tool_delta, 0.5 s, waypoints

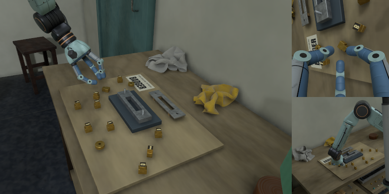R -156 384 727, 62 77 -15, -73 64 25, 26, tips 0 -22 146, 18 11 146, -18 10 146. Base. Camera 449, 3 53 84, 100 -5 0

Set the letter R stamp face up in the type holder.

R500518509520499494502t500499500i502500501m499501501 B500500500
